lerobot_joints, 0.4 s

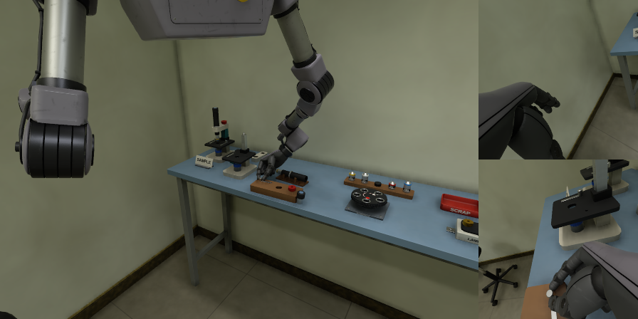R joints -11 31 60 93 -61 -33, 234 -352 40, -30 72 -62, 94 12 -32, 0, tips 13 36 124, 21 57 126, 5 43 68, -12 41 60, -27 39 55. L joints -28 17 130 13 -64 3, 331 301 256, 0 -1 -100, -99 14 -1, 96, tips 15 12 123, 26 -105 124, 5 -106 125, -16 -106 122, -40 -102 103. Torso joints 681. Base. Camera -614 328 561, 77 -52 -37, -57 -82 -4
{"right_j1.pos": -10.8, "right_j2.pos": 30.6, "right_j3.pos": 59.8, "right_j4.pos": 93.3, "right_j5.pos": -60.9, "right_j6.pos": -33.1, "right_grip.pos": 0, "right_thumb_x.pos": 12.7, "right_thumb_y.pos": 35.6, "right_thumb_z.pos": 124.0, "right_index_x.pos": 21.3, "right_index_y.pos": 57.0, "right_index_z.pos": 126.3, "right_middle_x.pos": 5.0, "right_middle_y.pos": 43.4, "right_middle_z.pos": 67.9, "right_ring_x.pos": -11.5, "right_ring_y.pos": 41.2, "right_ring_z.pos": 60.2, "right_little_x.pos": -27.4, "right_little_y.pos": 38.7, "right_little_z.pos": 54.8, "left_j1.pos": -28.0, "left_j2.pos": 16.6, "left_j3.pos": 130.4, "left_j4.pos": 13.4, "left_j5.pos": -63.7, "left_j6.pos": 3.5, "left_grip.pos": 100, "left_thumb_x.pos": 15.0, "left_thumb_y.pos": 12.0, "left_thumb_z.pos": 123.1, "left_index_x.pos": 25.9, "left_index_y.pos": -105.4, "left_index_z.pos": 124.4, "left_middle_x.pos": 5.0, "left_middle_y.pos": -106.2, "left_middle_z.pos": 125.3, "left_ring_x.pos": -16.1, "left_ring_y.pos": -106.3, "left_ring_z.pos": 121.7, "left_little_x.pos": -39.7, "left_little_y.pos": -102.0, "left_little_z.pos": 103.2, "t1.pos": 681.0, "forward.pos": 0.0, "left.pos": 0.0, "turn_left.pos": 0.0}

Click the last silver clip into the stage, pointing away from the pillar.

{"right_j1.pos": -10.8, "right_j2.pos": 30.5, "right_j3.pos": 59.7, "right_j4.pos": 93.3, "right_j5.pos": -60.9, "right_j6.pos": -33.2, "right_grip.pos": 12, "right_thumb_x.pos": 14.2, "right_thumb_y.pos": 26.9, "right_thumb_z.pos": 124.1, "right_index_x.pos": 22.3, "right_index_y.pos": 67.0, "right_index_z.pos": 125.2, "right_middle_x.pos": 5.0, "right_middle_y.pos": 43.5, "right_middle_z.pos": 70.9, "right_ring_x.pos": -11.5, "right_ring_y.pos": 40.2, "right_ring_z.pos": 63.3, "right_little_x.pos": -27.4, "right_little_y.pos": 37.7, "right_little_z.pos": 56.8, "left_j1.pos": -28.0, "left_j2.pos": 16.6, "left_j3.pos": 130.4, "left_j4.pos": 13.4, "left_j5.pos": -63.7, "left_j6.pos": 3.5, "left_grip.pos": 100, "left_thumb_x.pos": 15.0, "left_thumb_y.pos": 11.9, "left_thumb_z.pos": 123.1, "left_index_x.pos": 25.9, "left_index_y.pos": -105.4, "left_index_z.pos": 124.4, "left_middle_x.pos": 5.0, "left_middle_y.pos": -106.2, "left_middle_z.pos": 125.3, "left_ring_x.pos": -16.1, "left_ring_y.pos": -106.3, "left_ring_z.pos": 121.7, "left_little_x.pos": -39.7, "left_little_y.pos": -102.0, "left_little_z.pos": 103.2, "t1.pos": 681.0, "forward.pos": 0.0, "left.pos": 0.0, "turn_left.pos": 0.0}
